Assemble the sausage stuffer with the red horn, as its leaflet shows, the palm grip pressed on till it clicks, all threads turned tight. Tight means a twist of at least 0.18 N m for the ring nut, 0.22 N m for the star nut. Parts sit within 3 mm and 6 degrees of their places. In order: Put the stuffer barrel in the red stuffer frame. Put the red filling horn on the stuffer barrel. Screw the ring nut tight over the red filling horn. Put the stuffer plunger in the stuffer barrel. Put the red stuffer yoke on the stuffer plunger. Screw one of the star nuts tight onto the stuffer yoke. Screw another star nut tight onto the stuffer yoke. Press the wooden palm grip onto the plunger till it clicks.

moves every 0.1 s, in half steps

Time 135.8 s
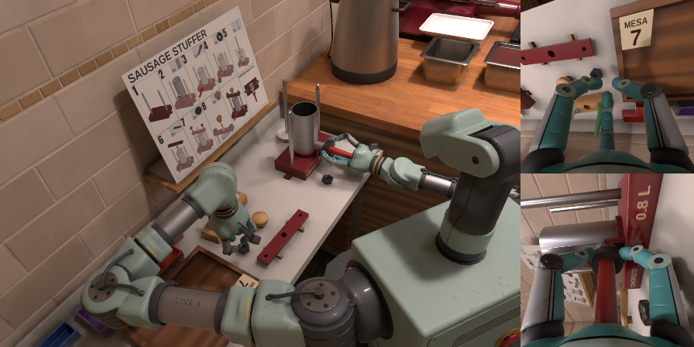C543 R533714502418500557464577448041t500471646i525514646m475514646e638709426 L464701404502599515472515405017t500517646i514491646m486492646e419656342

R499494497451498535500
hold
R501494498493500506500
hold
R501496498500500500500
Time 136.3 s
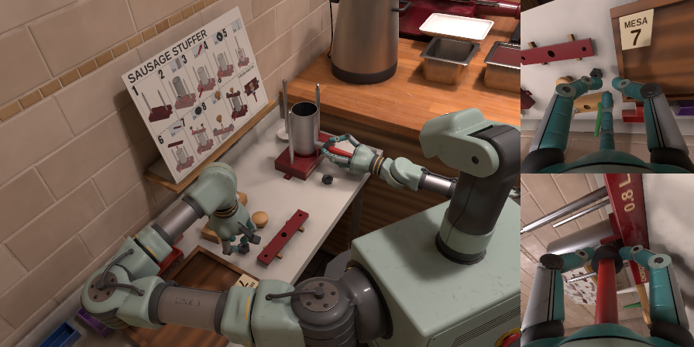C543 R533714502418500557456563437041t500471646i525514646m475514646e637709425 L464701404502599515472515405017t500517646i514491646m486492646e419656342

hold
hold
R499496497505500498500t500514495i484491493m516488492
R499496497510500493500t500505499i495497498m506496498
R499496497522500486500t500499500i501500500m499500500
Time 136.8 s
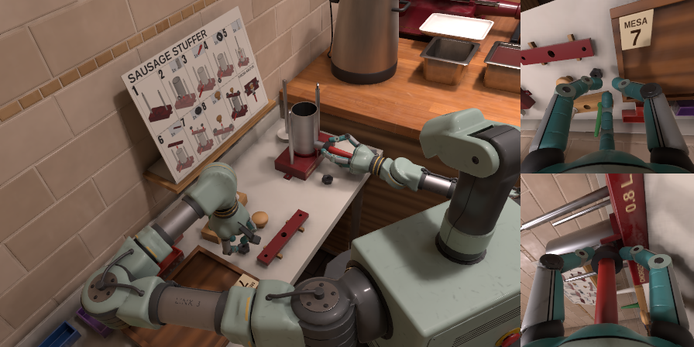C543 R533714502418500557457567439043t500470646i525514646m474514646e637709425 L464701404502599515472515405017t500517646i514491646m486492646e419656342

R501494498532498477500t500498500i502501500m498501500
R500496500557500462500t500497500i502501500m498502500
R500496500577500447500t500496500i503501500m497502500
R500498500596500434500t500497500
R500498500606500428500
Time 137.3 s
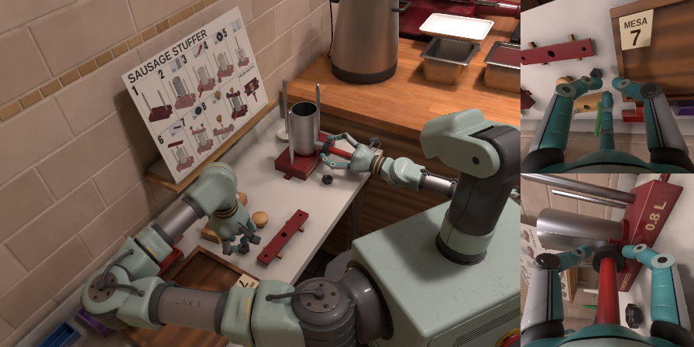C543 R533714502418500557486597480051t500466646i529516646m471516646e638709426 L464701404502599515472515405017t500517646i514491646m486492646e419656342

R500498500610500423500m499501500
R498500499612500424500t500499500i501501500m499501500
R500498500613500422500m499501500
R498498499612500424500t500499500i501501500m499501500
R500496500615500423500
